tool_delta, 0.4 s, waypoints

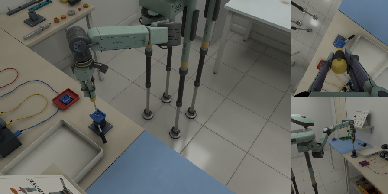R -230 761 682, 0 100 0, -14 0 -99, 31. Base. Camera 1025, -1 76 65, 100 1 0

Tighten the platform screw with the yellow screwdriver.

R501500508500500554491 B500500500
